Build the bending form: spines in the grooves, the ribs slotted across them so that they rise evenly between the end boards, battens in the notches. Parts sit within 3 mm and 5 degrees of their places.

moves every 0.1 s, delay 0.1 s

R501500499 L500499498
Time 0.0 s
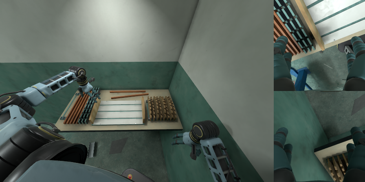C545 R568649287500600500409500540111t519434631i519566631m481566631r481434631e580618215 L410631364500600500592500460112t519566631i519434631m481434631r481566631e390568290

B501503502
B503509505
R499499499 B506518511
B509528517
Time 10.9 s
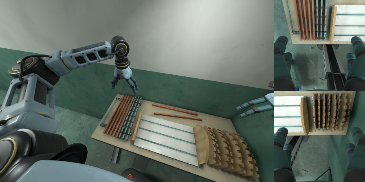C545 R630588300500600500596500472111t519434631i519566631m481566631r481434631e621544225 L481588344500600500596500472112t519566631i519434631m481434631r481566631e412544314

R499529499e500527502 L499529499e501527501
R499526498e500525502 L499526498e501525500
R499525498e499526502 L499525498e501526501
R499525498e499527502 L499526499e502527501
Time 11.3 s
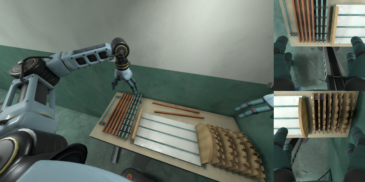C545 R630590300500600500596500472111t519434631i519566631m481566631r481434631e621545224 L481590344500600500596500472112t519566631i519434631m481434631r481566631e412545314

R499527499e499529503 L500528499e502528501
R499529499e499530503 L500529499e502529501
R499529499e499530503 L500529499e501530501
R500530499e499530502 L499530499e501531501
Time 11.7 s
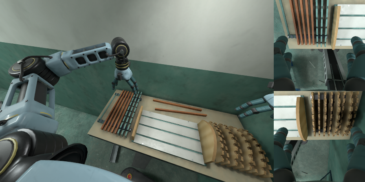C545 R630589300500600500596500472111t519434631i519566631m481566631r481434631e621546225 L482589344500600500596500472112t519566631i519434631m481434631r481566631e412546314

R499529499e499530502 L499529499e501531501
R499527499e499530503 L499527499e501530501
R499522499e499528503 L499522499e502527501
R499515499e499520503 L499515499e502519501
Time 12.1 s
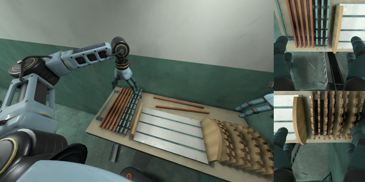C545 R630589300500600500596500472111t519434631i519566631m481566631r481434631e621546225 L481589344500600500596500472112t519566631i519434631m481434631r481566631e412546314

hold
hold
hold
hold
R503505497t500511500i500490500m500490500r500510500 L500506501t500489500i500511500m500511500r500489500
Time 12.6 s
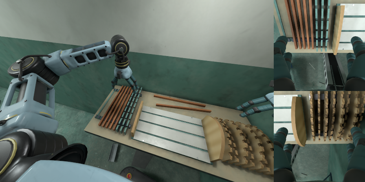C545 R630588300500600500596500472111t519434631i519566631m481566631r481434631e621545225 L481587344500600500596500472112t519566631i519434631m481434631r481566631e412545314

R508511494t500512500i500488500m500488500r500512500 L500512503t500488500i500512500m500512500r500488500
R515521490t500511500i500489500m500489500r500511500 L500522507t500489500i500511500m500511500r500489500
R522531486t500510499i500490499m500490499r500510499 L501531510t500489500i500511500m500511500r500489500
R529541482t500511500i500489500m500489500r500511500 L501542514t500489500i500511500m500511500r500489500
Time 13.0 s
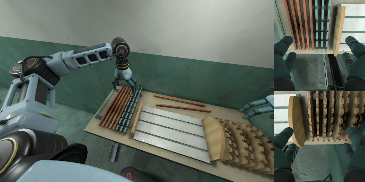C545 R633592299500600500596500472092t519446631i519554632m481554632r481446632e622547223 L482592346500600499596500472092t519554631i519445631m481445631r481555631e412547314

R534548480t500511500i500489500m500489500r500511500 L502550517t500489500i500511500m500511500r500489500
R535548479t500512500i500488500m500488500r500512500 L501555519t500489500i500511500m500511500r500489500
R532544481t500512500i500489500m500489500r500511500 L501557520t500489500i500511500m500511500r500489500
R525534484500500500500t500512500i500489500m500489500r500511500 L501557520t500489500i500511500m500511500r500489500
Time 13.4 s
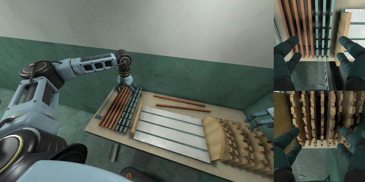C545 R644607293500600500596500472065t519460631i519542631m481542631r481458631e623553219 L482608351500600499596500472066t519540631i519458631m481458631r481542631e415553316

R517525488t500512500i500488500m500488500r500512500 L501557520t500488500i500511500m500511500r500489500
R509514493t500512500i500488500m500488500r500512500 L500552518t500488500i500512500m500512500r500488500
R504506496t500512500i500488500m500488500r500512500 L500547516t500487500i500512500m500512500r500488500
Rt500511500i500487500m500487500r500513500 L500536512502500499500t500487499i500513499m500513499r500487499
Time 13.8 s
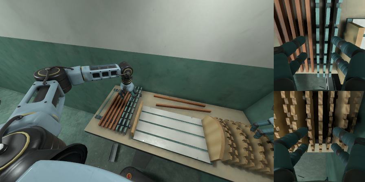C545 R650615289499600500596501472041t519473631i519531632m481531631r481469631e623555218 L483624357499600499596500472043t519528632i519469632m481469632r481531632e418557318

Rt500506500i500488500m500488500r500512500 L500526509t500494499i500513499m500513499r500487499e509508503
Rt500504500i500494500m500494500r500506500 L499515505t500495500i500506500m500506500r500494500e507502503
Rt500502499i500497499m500497499r500503499 L499507502i500505500m500505500r500495500e503500501
Rt500506498i500493497m500493497r500507497 Lt500498499i500503499m500503499r500497499
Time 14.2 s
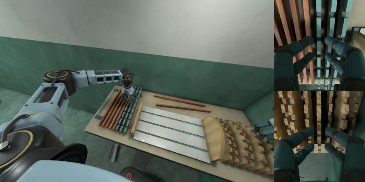C545 R650615289500600500596500472018t519483631i519518632m481518632r481482632e623555217 L483635361500600500596500472018t519516631i519482631m481482631r481518631e421560319

Rt500501500i500498500m500498500r500502500 Lt500493497i500512496m500512496r500488496
Lt500498499i500503499m500503499r500497499
Lt500495499i500507498m500507498r500493498
Lt500493498i500509496m500509496r500491496
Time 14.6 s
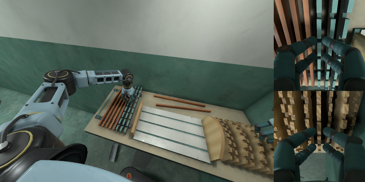C545 R650615289500600500596500472013t519485631i519515631m481515631r481485631e623555218 L483635361500600501596500472007t519512629i519489629m481489629r481511629e421561319

Lt500503502i500497502m500497502r500503502
Lt500505502
Lm500493503r500507503
R498499500
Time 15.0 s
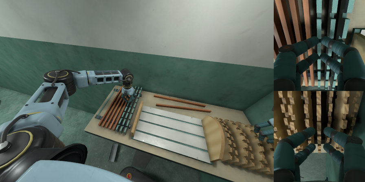C545 R650615289500600500596500472014t519485631i519516631m481516631r481484631e623555218 L483635361500600501596500472008t519513631i519488630m481488630r481512630e421561319

hold
Li500499500
hold
hold
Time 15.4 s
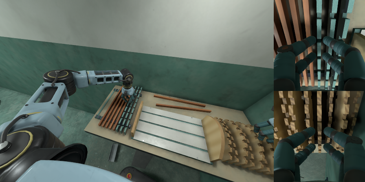C545 R650615289500600500596500472014t519485631i519516631m481516631r481484631e623555218 L483635361500600501596500472012t519514631i519486631m481486631r481514631e421561319

L498506499
L498513500499500500500
L498517500
L498517500
L499513499
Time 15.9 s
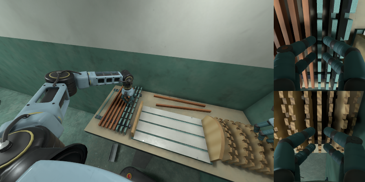C545 R650615289500600500596500472014t519485631i519516631m481516631r481484631e623555218 L482639361500600500596500472012t519514631i519486631m481486631r481514631e422562319

L499508499t500495500i500505500m500504500r500496500
hold
Lt500495500i500505500m500504500r500495500
L499499499t500501500i500500499r500501500
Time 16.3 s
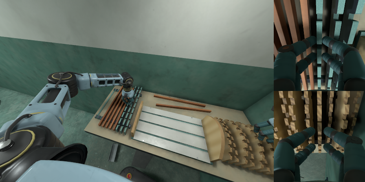C545 R650615289500600500596500472014t519485631i519516631m481516631r481484631e623555218 L482642361500600500596500472006t519511631i519488631m481488631r481512631e422563319

L499497499t500491496i500513494m500513494r500488494
L499492499t500483491i500526485m500525486r500475486
L500484499t500476486i500534478m500533478r500466478
L501472498500499500500t500478487r500468479
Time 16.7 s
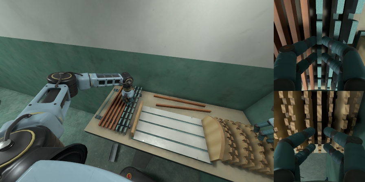C545 R650615289500600500596500472014t519485631i519516631m481516631r481484631e623555218 L482641361500600500596500472004t519510631i519490630m481490630r481510630e422563319

L502460495500497501500
L509449489500493501500
L517445480500489500500
L526449471499483500500
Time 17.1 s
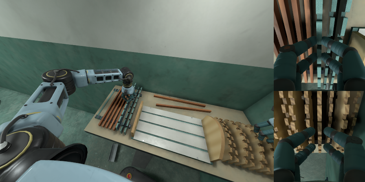C545 R650615289500600500596500472014t519485631i519516631m481516631r481484631e623555218 L483630360500600500597500475002t519509630i519490630m481491630r481509630e421559319

L532457464499479500500
Re501500503 L536468459498476501500e518487507
L537476458499475501500
L537484457499475501500
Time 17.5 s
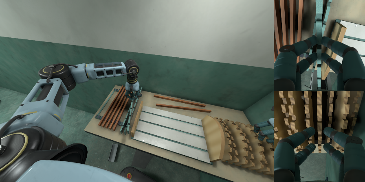C545 R650615289500600500596500472014t519485631i519516631m481516631r481484631e623555218 L493615350500600500600500496002t519509630i519490630m481491630r481509630e423554320

L537489457499475501500
L537494457498475500500
L537496458498475500500
L537498458499475500500
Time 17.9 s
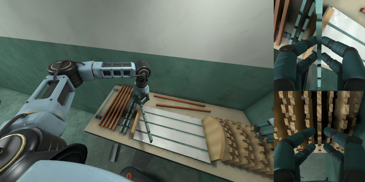C545 R650615289500600500596500472014t519485631i519516631m481516631r481484631e623555218 L506611337499600499597502524002t519509630i519490630m481491630r481509630e431552322

L537499458499475501500
L537500457499475501500
L537500457499475501500
L537500458499475501500e542497499
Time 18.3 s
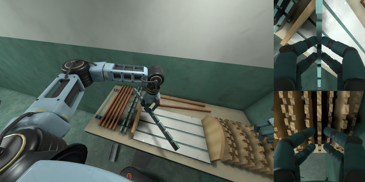C545 R650615289500600500596500472014t519485631i519516631m481516631r481484631e623555218 L520611322498600497585503553002t519509630i519490630m481491630r481509630e446552324

L536500458499475500500
L536500458499475500500
L536501458499475500500
L533505462499477501500
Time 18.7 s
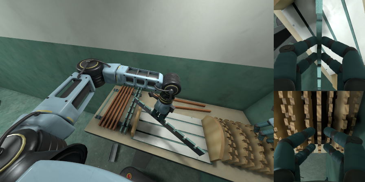C545 R650615289500600500596500472014t519485631i519516631m481516631r481484631e622555218 L531611310498600496569504572002t519509630i519490630m481491630r481509630e456551323

L529511467499480501500
L520515476500486500500
L511516485500491500500
L504512492
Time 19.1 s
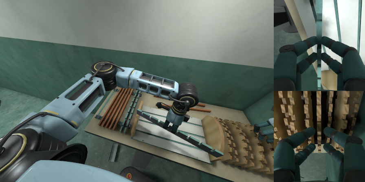C545 R650615290500600500596500472014t519485631i519516631m481516631r481484631e622555218 L541614299497600495551506586002t519509630i519490630m481491630r481509630e468553321

hold
hold
L499500499500500499500
hold
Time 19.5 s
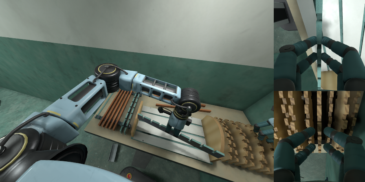C545 R650615290500600500596500472014t519485631i519516631m481516631r481484631e622555218 L542617297497600495547506588002t519509630i519490630m481491630r481509630e470554320

hold
L500502500500500499500
L500506500501500498500
L500512500500499499500t500480489m500532478
L500516500498496500500
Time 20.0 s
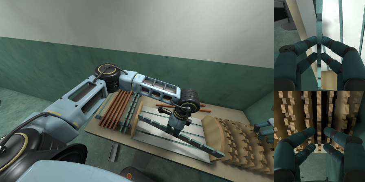C545 R650615290500600500596500472014t519485631i519516631m481516631r481484631e622555218 L543618297498600495547505588002t519509630i519490630m481491630r481509630e470555320

L499517500496493501500
L499516500495490502500
L498514500495489502500
L499514500494489503500
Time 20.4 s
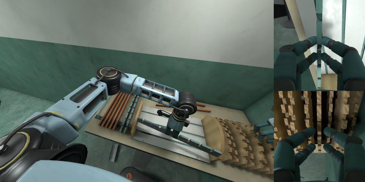C545 R650615290500600500596500472014t519485631i519516631m481516631r481484631e622555218 L543624297498600492541508591002t519509630i519490630m481491630r481509630e470558320

L499518502489490504500
L500523504484492505500
L500527506481495506500
L500529507481497506500
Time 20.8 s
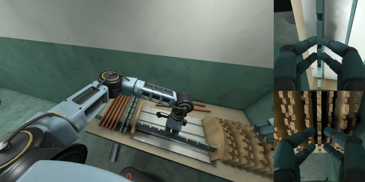C545 R650615290500600500596500472014t519485631i519516631m481516631r481484631e622555218 L543630298495598481530520593002t519509630i519490630m481491630r481509630e471563319

L500525506486499504500
L499520503491499502500
L499512502
L499507502
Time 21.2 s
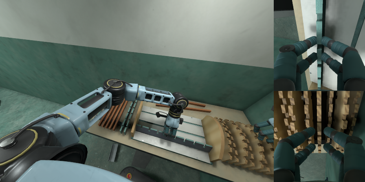C545 R650615289500600500596500472014t519485631i519516631m481516631r481484631e622555218 L543639299490592462526539588002t519509630i519490630m481491630r481509630e474571316

L500503503501500499500
L500501504503500499500
L500500502506500498500
L498499498510500497500
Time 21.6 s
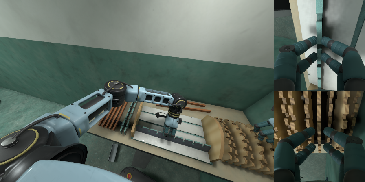C545 R650615290500600500596500472014t519485631i519516631m481516631r481484631e622555218 L544640300491593463526538589002t519509630i519490630m481491630r481509630e474571316

L497500495513500496500
L497500494515500495500
L497500493515500495500
L496500492515500495500
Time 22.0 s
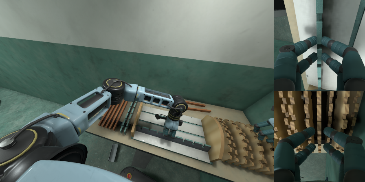C545 R650615290500600500596500472014t519485631i519516631m481516631r481484631e622555218 L544640300494596474527526593002t519509630i519490630m481491630r481509630e472569318

L496500491515500495500
L496501491515500495500
L497500493
hold
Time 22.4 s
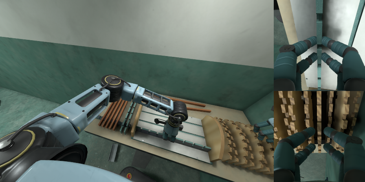C545 R650615290500600500596500472014t519485631i519516631m481516631r481484631e622555218 L543641297499600493528507596002t519509630i519491630m481491630r481509630e471566319

L498500497502500499500
hold
hold
hold
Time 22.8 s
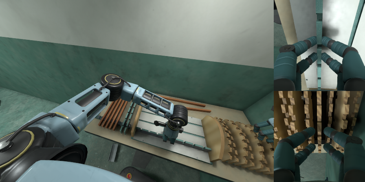C545 R650615290500600500596500472014t519485631i519516631m481516631r481484631e622555218 L543641296500600496528504596002t519509630i519490630m481491630r481509630e471565319

Lt500490495i500518491m500518491r500483491
Lt500499500i500500499m500501500r500501500
L499500500t500502500i500498500m500498500r500502500
Lt500503500i500496500m500496500r500503500
hold
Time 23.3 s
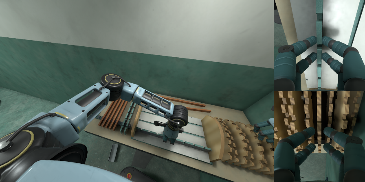C545 R650615290500600500596500472014t519485631i519516631m481516631r481484631e622555218 L543641296500600496528504596008t519512630i519488630m481488631r481512630e471565319

Lt500502500
Lr500501500
Lt500502500i500499500m500498500r500502500
L498496499t500502501i500498501
L498490499t500502501r500502501
L497480502500501500500
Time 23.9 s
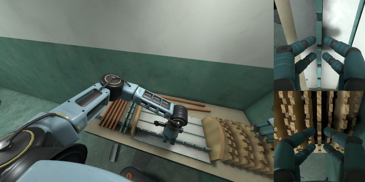C545 R650615290500600500596500472014t519485631i519516631m481516631r481484631e622555218 L543641296500600496528504596013t519514630i519486631m481485631r481514630e471565319

L494468506500504500500t500501500i500499500
L488463513500510500500m500499501r500501500
L480464522500516500500
L474472529500521500500t500497499i500504499m500502499r500496499
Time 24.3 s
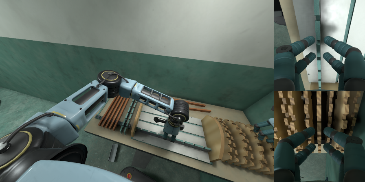C545 R650615290499600500596500472014t519485631i519516631m481516631r481484631e622555218 L541633298500600496532504595015t519516631i519484631m481485631r481516631e469561320

L470480533500523500500t500494498i500509497m500508497r500491497
L469487534500525500500t500499500i500503499m500503499r500497499
L469492535500525500500t500497499i500506498m500507498r500494498
L469495535501525499500t500503502i500496502m500497502r500504502
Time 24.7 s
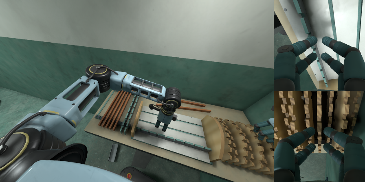C545 R650615290500600500596500472014t519485631i519516631m481516631r481484631e622555218 L532624309500600496557504582007t519513630i519489629m481489630r481511629e456556324

L470497535501525499500t500502501
L469498534501525499500
L469498534501525500500
L469498535501525500500r500501500
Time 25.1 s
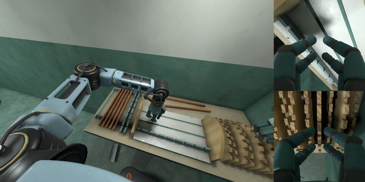C545 R650615290500600500596500472014t519485631i519516631m481516631r481484631e623555218 L522624321500600496578502563012t519514631i519486631m481486631r481514631e445556324

L469498535501525500500
L469498535501525500500
L469498534501525499500e477496498
L469498534501525499500
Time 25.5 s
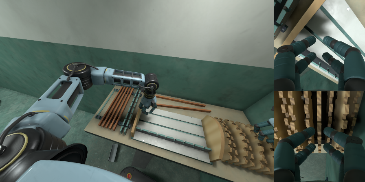C545 R650615289500600500596500472014t519485631i519516631m481516631r481484631e623555218 L513623331499600497591502542013t519515631i519486631m481486631r481514631e438555324

L469498534501525499500
L469499535501525500500
L469501535501525500500
L469504535501525500500
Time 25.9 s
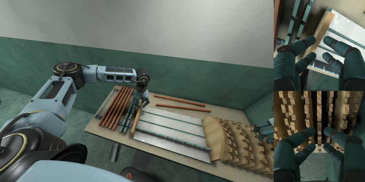C545 R650615289500600500596500472014t519485631i519516631m481516631r481484631e623555218 L504623342500600498599501515013t519515631i519486631m481486631r481514631e431554322

L469508534501525499500
L471515532502524499500
L474523528502521499500
L480527521501516500500
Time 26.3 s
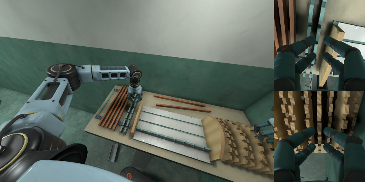C545 R650615289500600500596500472014t519485631i519516631m481516631r481484631e623555218 L493626355500600499599500484013t519515631i519486631m481486631r481514631e426556321

L487527513501510500500
L493521506
hold
hold
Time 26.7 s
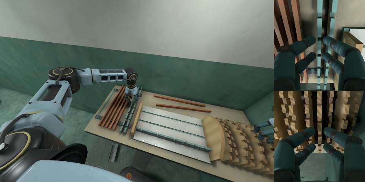C545 R650615289500600500596500472014t519485631i519516631m481516631r481484631e623555218 L489634360500600499596500473013t519515631i519486631m481486631r481514631e426559321

hold
hold
L500506499
L500513499
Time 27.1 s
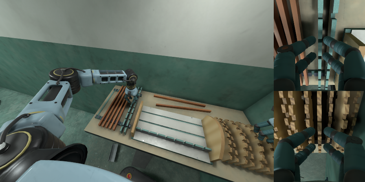C545 R650615289500600500596500472014t519485631i519516631m481516631r481484631e623555218 L489635360500600500596500472013t519515631i519486631m481486631r481514631e426560321

L499517499
L499517499
L499513499
L499509499t500495500i500506500m500506500r500495500
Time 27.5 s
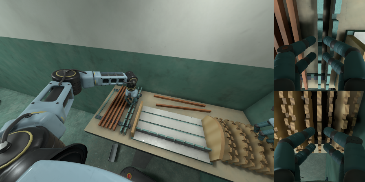C545 R650615289500600500596500472014t519485631i519516631m481516631r481484631e623555218 L489640360500600499596500472013t519515631i519486631m481486631r481514631e427562321

hold
L499501499t500495500r500495500
L499499499t500499499i500502499m500502499r500498499
L499498499t500491495i500515492m500515492r500485493
